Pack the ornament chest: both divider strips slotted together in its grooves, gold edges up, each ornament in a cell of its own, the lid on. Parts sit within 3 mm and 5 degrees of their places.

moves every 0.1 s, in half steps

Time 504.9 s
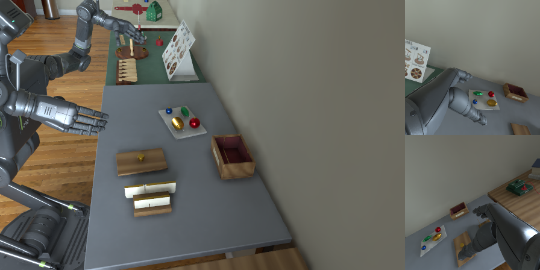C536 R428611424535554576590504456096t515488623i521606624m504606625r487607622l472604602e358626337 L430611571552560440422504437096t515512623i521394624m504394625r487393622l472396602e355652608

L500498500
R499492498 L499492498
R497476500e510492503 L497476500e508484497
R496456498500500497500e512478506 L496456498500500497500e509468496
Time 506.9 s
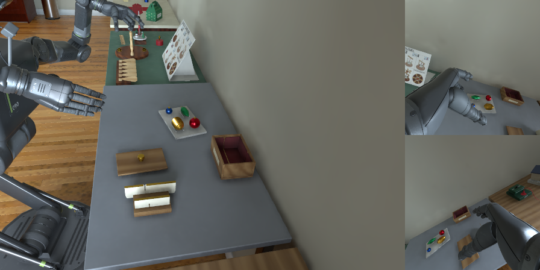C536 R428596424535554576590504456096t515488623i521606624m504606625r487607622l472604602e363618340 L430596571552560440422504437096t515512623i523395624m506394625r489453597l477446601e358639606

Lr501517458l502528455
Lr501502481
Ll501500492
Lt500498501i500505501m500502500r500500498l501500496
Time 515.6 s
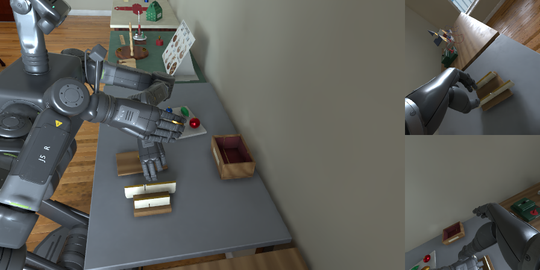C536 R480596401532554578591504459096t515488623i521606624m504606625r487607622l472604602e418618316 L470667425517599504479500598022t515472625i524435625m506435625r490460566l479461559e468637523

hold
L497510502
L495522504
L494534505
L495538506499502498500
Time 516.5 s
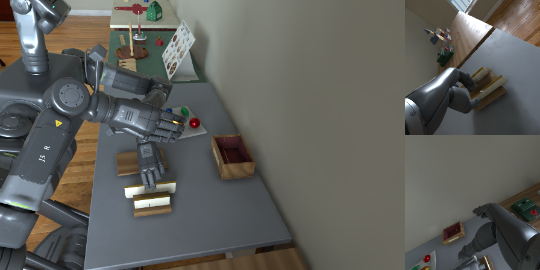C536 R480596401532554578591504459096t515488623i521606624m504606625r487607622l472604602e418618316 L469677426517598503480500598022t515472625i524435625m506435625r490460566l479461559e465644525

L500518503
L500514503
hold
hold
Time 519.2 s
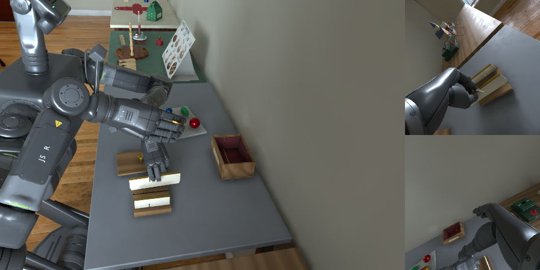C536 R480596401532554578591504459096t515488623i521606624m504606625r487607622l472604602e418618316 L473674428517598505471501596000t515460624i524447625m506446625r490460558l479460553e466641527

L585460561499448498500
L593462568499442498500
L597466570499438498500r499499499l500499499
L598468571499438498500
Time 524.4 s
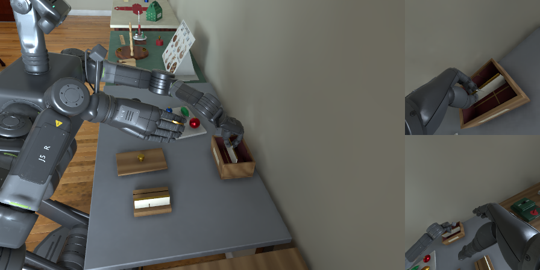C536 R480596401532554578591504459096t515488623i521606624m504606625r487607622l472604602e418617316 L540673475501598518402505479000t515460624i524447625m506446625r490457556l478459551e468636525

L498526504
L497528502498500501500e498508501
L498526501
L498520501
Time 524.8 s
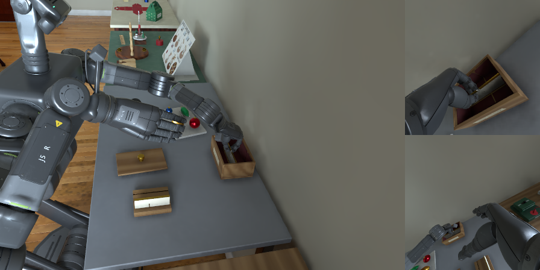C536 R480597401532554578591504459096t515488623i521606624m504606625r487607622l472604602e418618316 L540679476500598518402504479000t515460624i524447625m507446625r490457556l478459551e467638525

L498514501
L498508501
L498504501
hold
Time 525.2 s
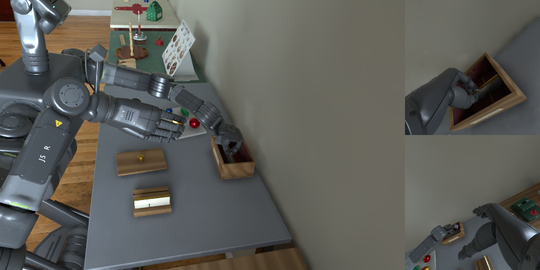C536 R480596401532554578591504459096t515488623i521606624m504606625r487607622l472604602e418618316 L540681475500598518402504479000t515460624i524447625m507446625r490457556l478459551e467639525

hold
Lt501495499i499503499m500502500
Lt500501500i500501500m500501500
Li500499500m500499500
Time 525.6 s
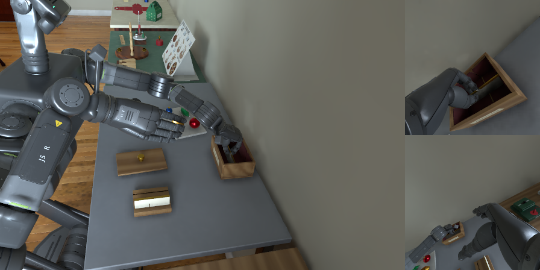C536 R480596401532554578591504459096t515488623i521606624m504606625r487607622l472604602e418618316 L540681475500598518402504479000t515461624i524447626m507446625r490457556l478459551e467639525

Lt500501500i500498500m500498500
Lt500502500i500497500m500497500
Lt500503500i500497500m500497500
Lt500504500i500495500m500496500r500502504l500501503
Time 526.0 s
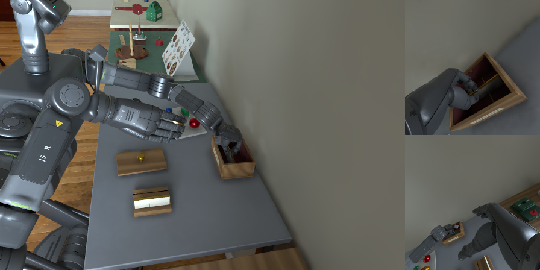C536 R480597401532554578591504459096t515488623i521606624m504606625r487607622l472604602e418618316 L540681475500598518402504479004t515463624i524444626m507443625r490457556l478459551e467639525

hold
Lt500502500r500502507l501502506
Ll501501503
L498488501t500501500r500501504
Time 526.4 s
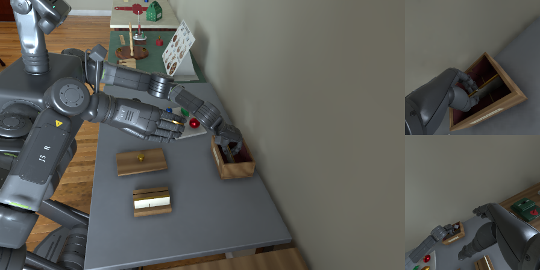C536 R480596401532554578591504459096t515488623i521606624m504606625r487607622l472604602e418618316 L540681475500598518402504479011t515466624i524440626m507440625r490460562l479461556e467639525

L498474501r500500502l500500502
L491460494500504500500r500500502
L481454484500512500500r500500502
L464454469500522500500l500500502
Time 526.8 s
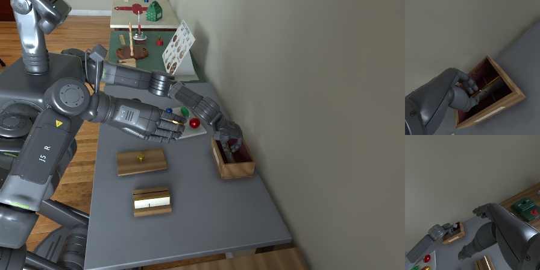C536 R480596401532554578591504459096t515488623i521606624m504606625r487607622l472604602e418618316 L538675474501598518402504482011t515466624i524440626m507440625r490460565l478461558e467637526

L451458454500534500500
L436466441498544501500e499490516
L423472430500550503500e500492513
L418478424500554503500e499496506
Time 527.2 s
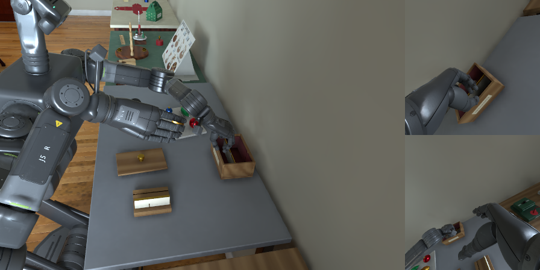C536 R480597401532554578591504459096t515488623i521606624m504606625r487607622l472604602e418618316 L529669465504598517400504505011t515466624i524440626m507440625r490460566l478461559e467635529

L417482422500556503500e499500498
L417484422500558503500e501500494
L416488421501558502500e504500489
L416492421501556502500
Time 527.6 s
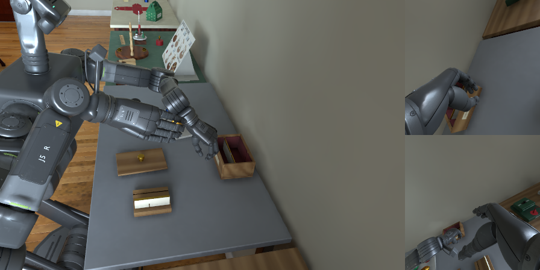C536 R480597401532554578591504459096t515488623i521606624m504606625r487607622l472604602e418618316 L511666448510598515411502546011t515467624i524440626m507440625r490460566l478461559e468635528

L416496421498556501500
L417498422500556503500
L417502422500556503500
L416506421501558502500
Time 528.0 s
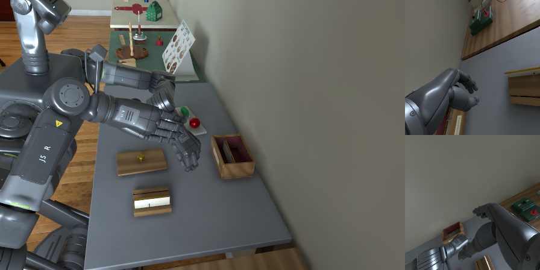C536 R480596401532554578591504459096t515488623i521606624m504606625r487607622l472604602e419618316 L495665432514598511435501576011t515467624i524440626m507440625r490460566l478461559e469636522

L416508421500558500500
L421510427500554500500
L428514434498548501500e504504459
L443516447500538503500
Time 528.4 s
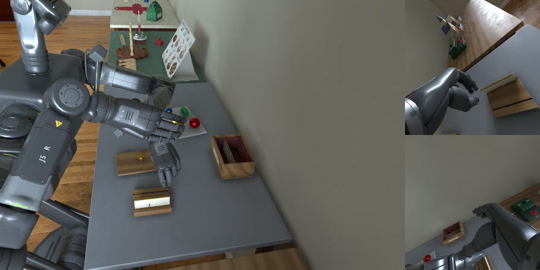C536 R480596401532554578591504459096t515488623i521606624m504606625r487607622l472604602e419618316 L480668417517598506466500594011t515467624i524440626m507440625r490460566l478461559e470637514

L460514463500528500500
L474512479500518500500
L488506491
hold
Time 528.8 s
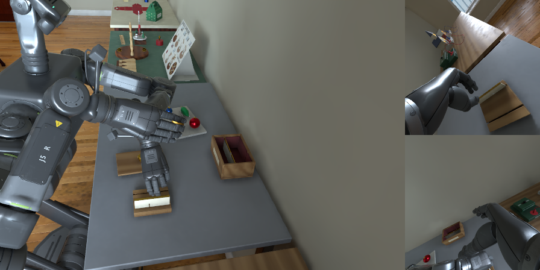C536 R480596401532554578591504459096t515488623i521606624m504606625r487607622l472604602e419618316 L474671411517598504480500598011t515467624i524440626m507440625r490460566l478461559e470638510

hold
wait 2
L497510502t500503500i500497500m499497500
L497522502t500505500i500495500m499494500
L497532502m500495500
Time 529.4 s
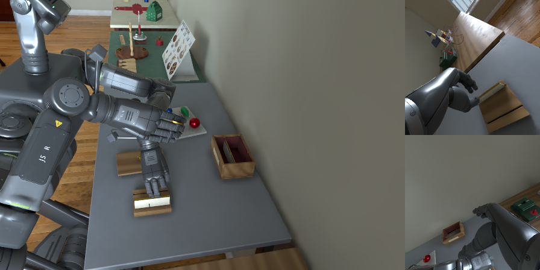C536 R480596401532554578591504459096t515488623i521606624m504606625r487607622l472604602e419618316 L474673411517598504480500598017t515469624i524437626m506437625r490460566l478461559e469639510

L500534503
L501532502
L498528501
L498520501
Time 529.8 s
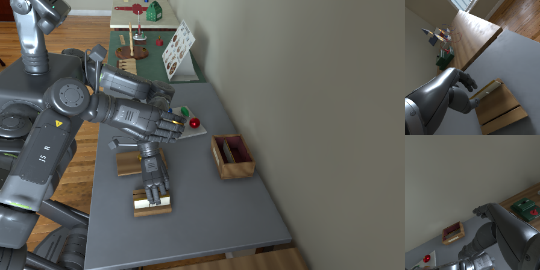C536 R480596401532554578591504459096t515488623i521606624m504606625r487607622l472604602e419618316 L474679411517598504480500598021t515471624i524435626m507435625r490460566l478461559e468643511

L498514501
L500506503500498500500
hold
hold
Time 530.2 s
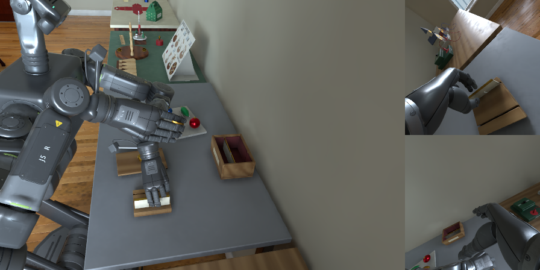C536 R480596401532554578591504459096t515488623i521606624m504606625r487607622l472604602e419618316 L474681411517598504479500598021t515471624i524435626m507435625r490460566l478461559e468644511

L498498501
hold
Lt500495500i500506500m500505500
hold
Lt500495500i500506500m500505500
Lt500496500i500506500m500505500
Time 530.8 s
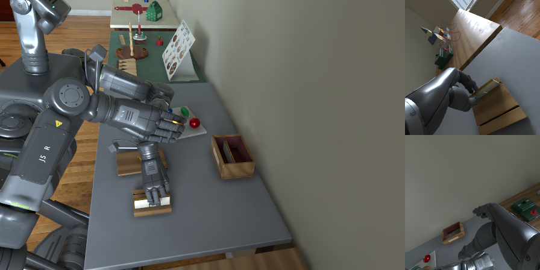C536 R480596401532554578591504459096t515488623i521606624m504606625r487607622l472604602e419618316 L474681411517598504479500598012t515467624i524441626m507439625r490460566l478461559e468644511

Lt500496500i500506500m500505500
Lt500496500i500507500m500505500
Lt500496500m500506500
Lt500496500m500505500
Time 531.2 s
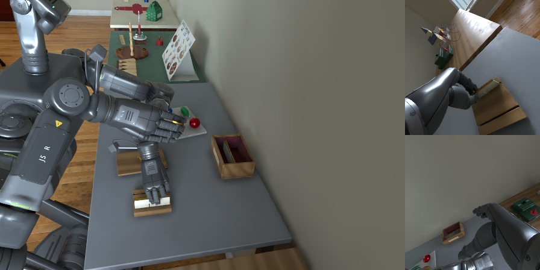C536 R480596401532554578591504459096t515488623i521606624m504606625r487607622l472604602e419618316 L474681411517598504479500598001t515463624i524447626m507446626r490460566l478461559e468644511

Lt500499499i499504498m500501499
Lt500494498i498505498m499501498r500500499l501500499
Lt501490496i498507497m499503497r500500497l501500497
Li498506498
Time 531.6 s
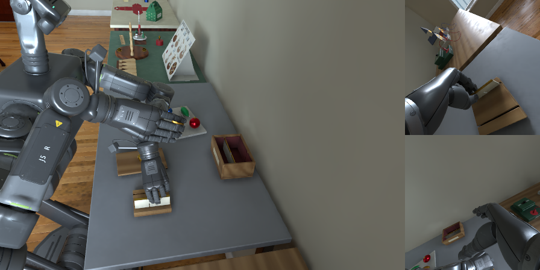C536 R480596401532554578591504459096t515488623i521606624m504606625r487607622l472604602e419618316 L474681411517598504479500598000t515461624i524449626m506448624r490460564l479461557e468644511

Lm500503499r500500497l501500497
L500496503r500500497l501500498
L500486503l500500498
L501474504r500500497l500500498
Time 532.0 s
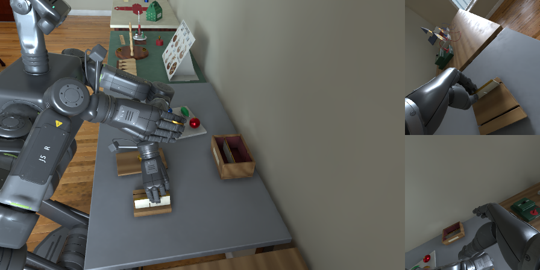C536 R480596401532554578591504459096t515488623i521606624m504606625r487607622l472604602e419618316 L474680411517598504479500598000t515461624i524448626m506448624r490460561l479461555e468644511

L511462512
L522456523r500499497l500499498
L543458540500502500500
L558460554
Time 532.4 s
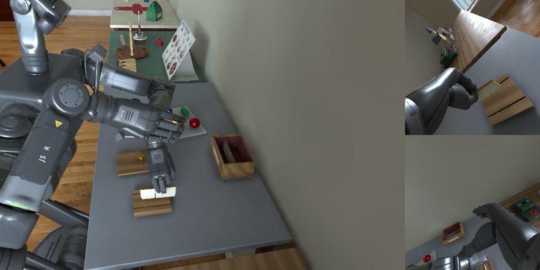C536 R480596401532554578591504459096t515488623i521606624m504606625r487607622l472604602e419618316 L480673416517598504479500598000t515461624i523449626m506448625r490459558l479460552e469640514

L575464567497502500500i499506498r499499499l500499499
L581466572
L583470575
L585470574m500504498r500499499l500499499
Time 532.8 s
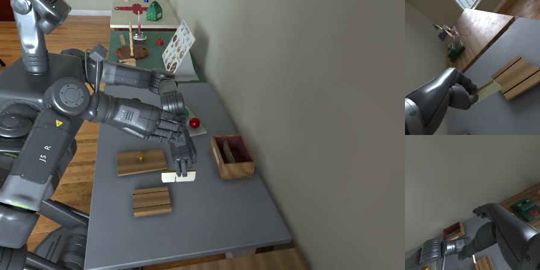C536 R480596401532554578591504459096t515488623i521606624m504606625r487607622l472604602e419618316 L496666430517599502480501598000t515461624i524449626m506447625r490459557l478459552e468635526

L586472575499502498500e492476546
L586474578
L586478578497502500500
L586484578
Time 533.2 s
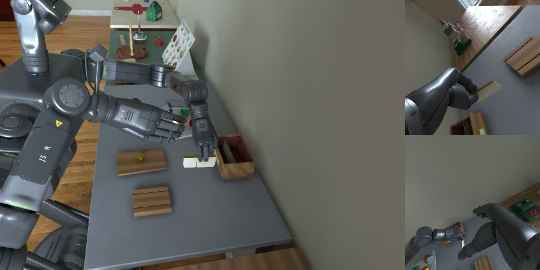C536 R480596401532554578591504459096t515488623i521606624m504606625r487607622l472604602e419618316 L513662444517599501481503598000t515461624i524450626m507447625r490458556l478458551e466632533

L587490577
L589494579499500498500
L586496578
L586496578499502498500
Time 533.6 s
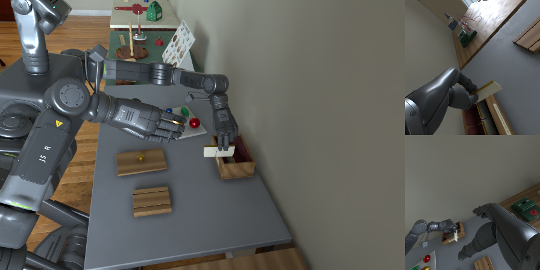C536 R480596401532554578591504459096t515488623i521606624m504606625r487607622l472604602e418618316 L529661457517599500482503598000t515461624i524450626m507447625r490458556l478458551e466631535

L578498571499502498500
L569500563
L552502549499500498500
L535504534
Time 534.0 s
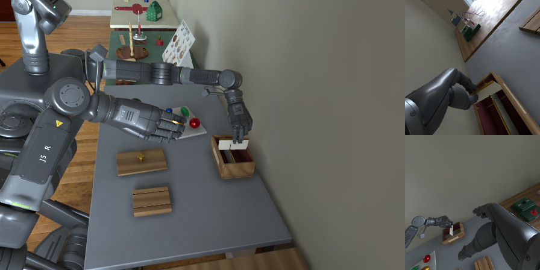C536 R480596401532554578591504459096t515488623i521606624m504606625r487607622l472604602e418618316 L543662469517598499483504598000t515461624i524450626m507447625r490458556l478458551e468629531

L517504520
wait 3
L498498501
hold
hold
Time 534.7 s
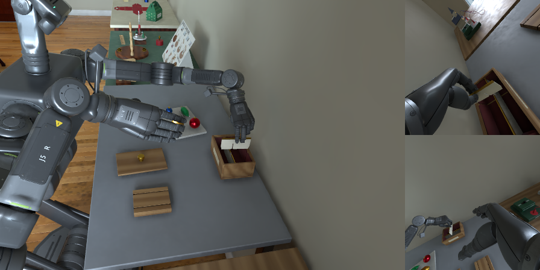C536 R480596401532554578591504459096t515488623i521606624m504606625r487607622l472604602e418618316 L546662471518598499482504598000t515461624i524450626m507447625r490458556l478458551e468629530

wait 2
L497498502497498500500
L498500504497496500500t502491497i499504498m499505497r500499499
L496500505494494499500
L496500505493492500500
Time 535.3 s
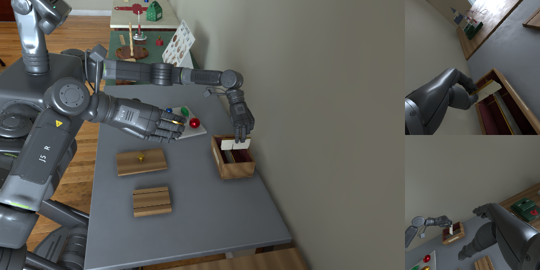C536 R480596401532554578591504459096t515488623i521606624m504606625r487607622l472604602e418618316 L545663471518598497480507598000t515461624i524449626m506448624r490457556l478458551e468629531

L496504505493492500500e494504515
L499506506494492499500
L498510504496494501500
L497514502
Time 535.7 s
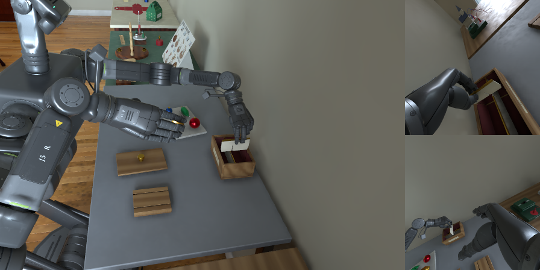C536 R480596401532554578591504459096t515488623i521606624m504606625r487607622l472604602e418618316 L545664472518598494475510596000t515461624i525449625m506448624r490457556l478458551e466631534

L497518502
L500520503
L500520503
L498518501
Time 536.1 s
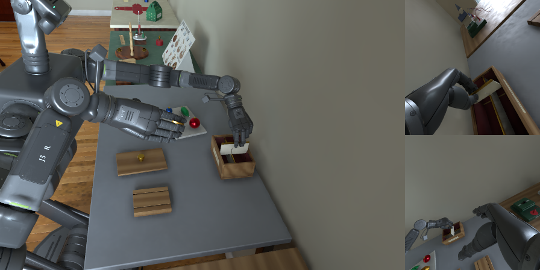C536 R480596401532554578591504459096t515488623i521606624m504606625r487607622l472604602e418618316 L545669472517598494475510596000t515461624i525449625m506448624r490457556l478458551e466633534

L497516502
L497512502
L497506502
hold
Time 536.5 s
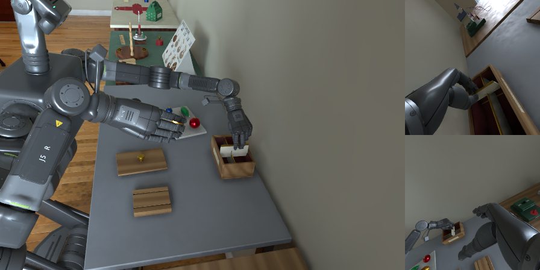C536 R480596401532554578591504459096t515488623i521606624m504606625r487607622l472604602e418618316 L545671472517598494475510596000t515461624i525449625m506448624r490457556l478458551e466634534

L498498501
hold
hold
L499504498504500499500
L499510498510500500500
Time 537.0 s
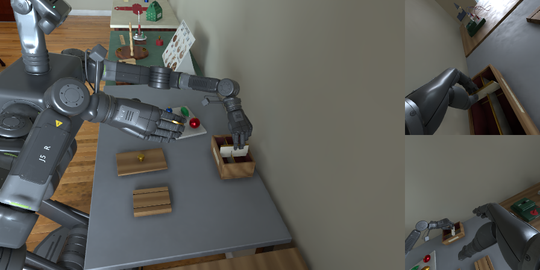C536 R480596401532554578591504459096t515488623i521606624m504606625r487607622l472604602e418618316 L545671472517598494475510596000t515461624i525449625m506448624r490457556l478458551e466634534

L499518496511500502500
L499524496511500502500
L498528497
L497528500504500502500
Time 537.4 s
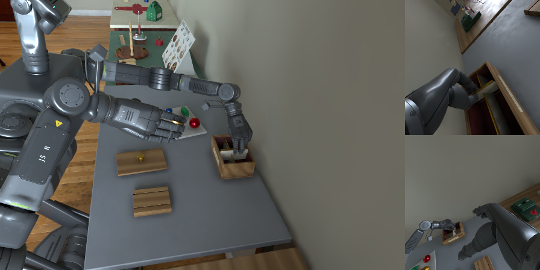C536 R480596401532554578591504459096t515488623i521606624m504606625r487607622l472604602e418618316 L545676471517599502475503597000t515461624i525449625m506448624r490457556l478458551e467634531

L498526501
L498522501
L498514501
L498508501
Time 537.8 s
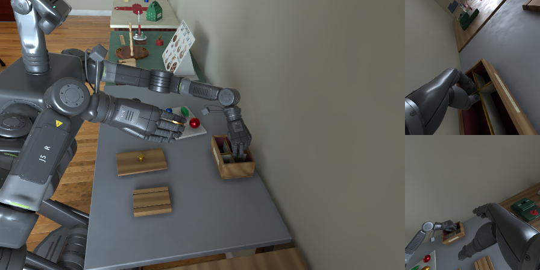C536 R480596401532554578591504459096t515488623i521606624m504606625r487607622l472604602e418618316 L545681471516599502475502597000t515461624i524449625m506448624r490457556l478458551e466636530

hold
hold
hold
Lt501496499i499502500m500502499
Lt501500500i500499500m500500501
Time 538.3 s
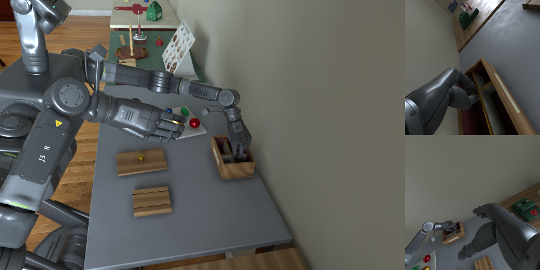C536 R480596401532554578591504459096t515488623i521606624m504606625r487607622l472604602e418618316 L545681471516599502475502597000t515462624i524449625m506448624r490457556l478458551e466637530

Lt500501500i500499500m500499500
Lt500501500i501496501m500498500
Lt500502500i501496500m500497500
Lt500502500i501494501m500497500
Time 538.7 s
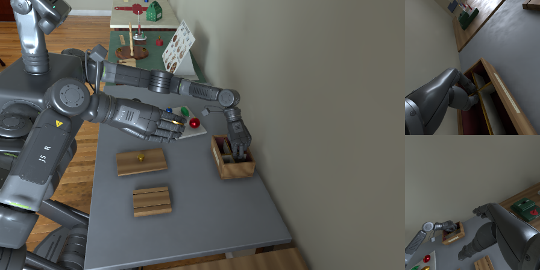C536 R480597401532554578591504459096t515488623i521606624m504606625r487607622l472604602e418618316 L545681471516599502475502597002t515464624i524448626m506446624r490457556l478458551e466637530

Lt500503500i500494499m500497500
Li501495500
Lt501500500i501490500m500497500r500501502l500501501
Lt500499500i500495500r500502506l501502505
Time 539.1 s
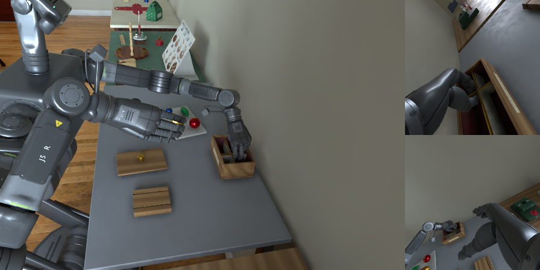C536 R480596401532554578591504459096t515488623i521606624m504606625r487607622l472604602e418618316 L545681471516599502475502597008t515467624i525444626m506443624r490457556l478458551e466637530

hold
hold
L497490502t500501500m500499501r500500502l500501502
L497474502r500500502l500501502
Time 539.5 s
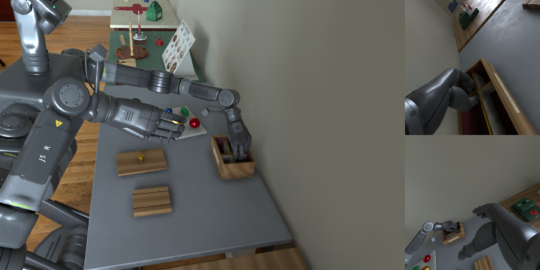C536 R480596401532554578591504459096t515488623i521606624m504606625r487607622l472604602e418618316 L545681471516599502475502597010t515466624i524440626m506441625r490459562l479460556e466637530

L500458503r500500502l500501502
L498448501r500500502
L498450501r500500502l501500502
L498456501r500500502
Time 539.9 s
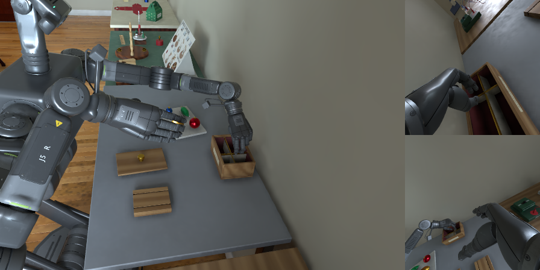C536 R480596401532554578591504459096t515488623i521606624m504606625r487607622l472604602e418618316 L545674471516599502475502597012t515467624i524440626m506440625r490459564l478461558e467633531

L498470501
hold
hold
hold
Lt500501500i499497500
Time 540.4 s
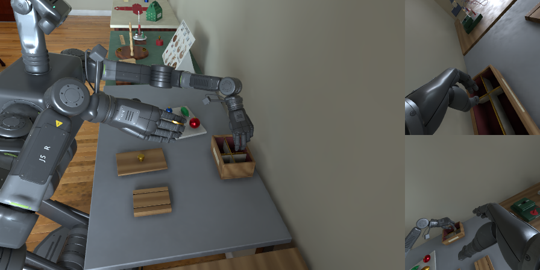C536 R480596401532554578591504459096t515488623i521606624m504606625r487607622l472604602e418618316 L545669471516599502475502597012t515467624i524440626m506440625r490459566l479461559e467631531

Lt500511502i499486502m499506494
Lt499527502i496470502m499518475
Lt500536500i494463499m500515461
Lt500534497i494470496m501506461
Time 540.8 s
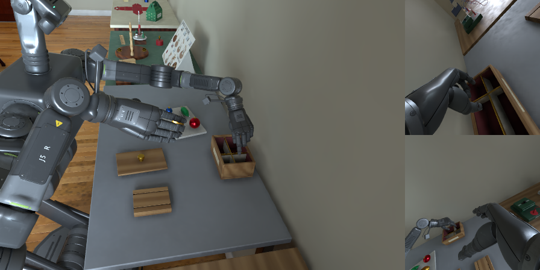C536 R480596401532554578591504459096t515488623i521606624m504606625r487607622l472604602e418618316 L545669471516599502475502597042t514491626i521410628m505457600r490459566l479461559e467631531

Li495484496m501501478
Lm500501491
Lm500500495
L498496501
